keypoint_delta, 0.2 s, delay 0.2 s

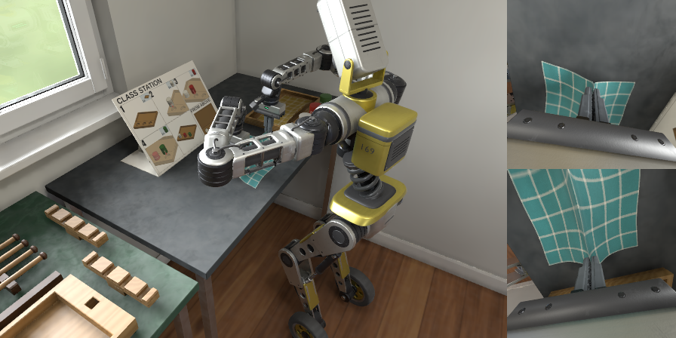R 58 717 1222, -3 100 1, -84 -3 54, 3. L -74 718 1014, -3 100 2, -84 -3 54, 2. Base. Camera 1660, 0 60 80, 100 0 0

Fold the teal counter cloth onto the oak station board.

R509412509493501507486498511 L509412510492499504484500508 B500500500
